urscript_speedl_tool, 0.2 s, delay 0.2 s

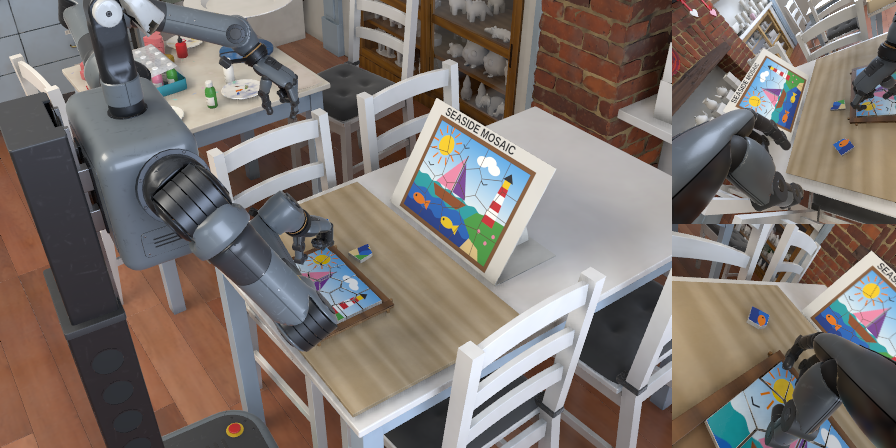R -116 1120 1408, 1 100 1, 61 -1 79, 30, tips 17 15 108, 27 78 109, 6 44 75, -13 40 67. L -184 885 1685, 0 100 0, -96 0 29, 30, tips 16 -15 124, 26 -78 125, 6 -44 75, -13 -40 66. Base. Camera 1903, -3 59 80, 100 6 0

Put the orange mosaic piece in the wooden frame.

speedl(in_tool([0.129, 0.202, 0.016, 0.00, 0.01, -0.19]), a=5) # right
rq_move(177) # right
set_thumb([0.000, 0.000, 0.000]) # right
set_index([0.000, 0.000, 0.000]) # right
set_middle([0.000, 0.000, 0.000]) # right
set_ring([0.000, 0.000, 0.000]) # right
speedl(in_tool([0.000, 0.000, 0.000, 0.00, 0.00, 0.00]), a=5) # left
rq_move(176) # left
set_thumb([0.000, 0.000, 0.000]) # left
set_index([0.000, 0.000, 0.000]) # left
set_middle([0.000, 0.000, 0.000]) # left
set_ring([0.000, 0.000, 0.000]) # left
set_base([0.000, 0.000, 0.00])
